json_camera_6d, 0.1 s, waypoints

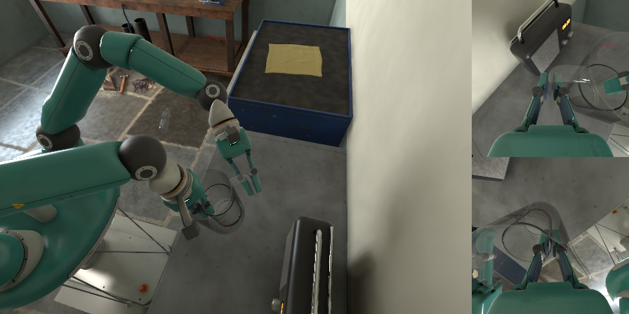R -70 123 555, 32 52 79, -86 51 2, 5. L 39 70 550, 41 91 -3, -91 41 -1, 8. Camera 662, -2 -60 -80
{"right": {"position": [-0.070, 0.123, 0.555], "rotation": [0.392, 0.684, -0.616, -0.861, 0.508, 0.016], "gripper": 0.005}, "left": {"position": [0.039, 0.070, 0.550], "rotation": [-0.005, -0.029, -1.000, -0.914, 0.407, -0.007], "gripper": 0.008}}

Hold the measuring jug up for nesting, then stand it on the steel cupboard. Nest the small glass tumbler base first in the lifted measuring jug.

{"right": {"position": [-0.070, 0.123, 0.555], "rotation": [0.392, 0.683, -0.617, -0.862, 0.507, 0.014], "gripper": 0.000}, "left": {"position": [0.037, 0.069, 0.549], "rotation": [0.008, -0.035, -0.999, -0.914, 0.405, -0.022], "gripper": 0.000}}
